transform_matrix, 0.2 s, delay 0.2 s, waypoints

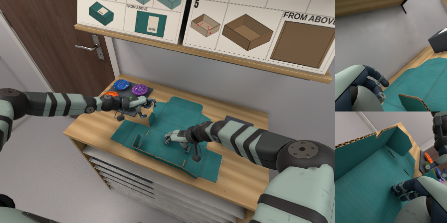R 503 -48 13, 2 2 -100, 10 99 2, 81, tips 13 -8 102, 18 89 104, 4 90 105, -11 90 102. L 609 117 60, 17 -58 -80, -76 44 -48, 33, tips 13 -8 92, 12 -71 93, 5 -37 62, -9 -34 56. Base. Camera 153 -125 645, 62 22 -75, 36 -93 2
right matrix: -0.995 0.101 0.020 0.503 0.101 0.995 0.022 -0.048 -0.017 0.024 -1.000 0.013; gripper: 0.081; thumb: 0.013 -0.008 0.102; index: 0.018 0.089 0.104; middle: 0.004 0.090 0.105; ring: -0.011 0.090 0.102
left matrix: -0.630 -0.757 0.172 0.609 -0.687 0.441 -0.578 0.117 0.362 -0.482 -0.798 0.060; gripper: 0.033; thumb: 0.013 -0.008 0.092; index: 0.012 -0.071 0.093; middle: 0.005 -0.037 0.062; ring: -0.009 -0.034 0.056
base: 0.000 0.000 0.000

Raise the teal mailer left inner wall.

right matrix: -0.996 0.095 0.000 0.500 0.095 0.996 0.000 -0.051 0.000 0.000 -1.000 -0.002; thumb: 0.012 -0.006 0.103; middle: 0.004 0.088 0.106
left matrix: -0.631 -0.756 0.171 0.595 -0.683 0.438 -0.584 0.154 0.367 -0.486 -0.793 0.062; thumb: 0.012 -0.009 0.092; index: 0.013 -0.070 0.093; middle: 0.005 -0.036 0.062
